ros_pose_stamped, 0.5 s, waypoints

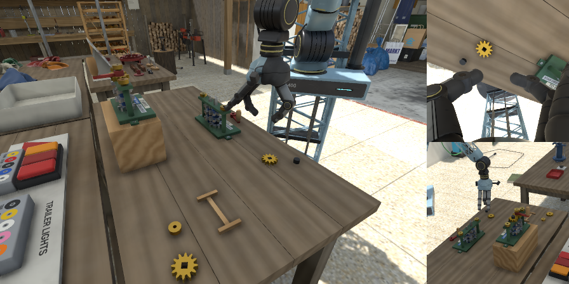R 542 -116 152, 0 -1 -100, -31 -95 1, 46, tips 0 -38 168, 30 119 162, 0 31 166, -30 122 160. Base. Camera 1179 -36 436, -79 -31 -52, -36 93 -2
pose: {position: {x: 0.5425, y: -0.1164, z: 0.1523}, orientation: {x: 0.988, y: -0.156, z: -0.001, w: 0.003}}
gripper: {position: 0.0458}
thumb: {thumb_x: 0.0000, thumb_y: -0.0379, thumb_z: 0.1680}
index: {index_x: 0.0303, index_y: 0.1185, index_z: 0.1624}
middle: {middle_x: 0.0000, middle_y: 0.0312, middle_z: 0.1660}
ring: {ring_x: -0.0303, ring_y: 0.1218, ring_z: 0.1597}
base: {forward: 0.0000, left: 0.0000, turn_left: 0.000}

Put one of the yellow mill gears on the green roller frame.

pose: {position: {x: 0.5700, y: -0.0781, z: 0.0613}, orientation: {x: 0.998, y: -0.063, z: 0.001, w: 0.000}}
gripper: {position: 0.0581}
thumb: {thumb_x: 0.0000, thumb_y: -0.0414, thumb_z: 0.1653}
index: {index_x: 0.0303, index_y: 0.1251, index_z: 0.1571}
middle: {middle_x: 0.0000, middle_y: 0.0400, middle_z: 0.1676}
ring: {ring_x: -0.0303, ring_y: 0.1252, ring_z: 0.1565}
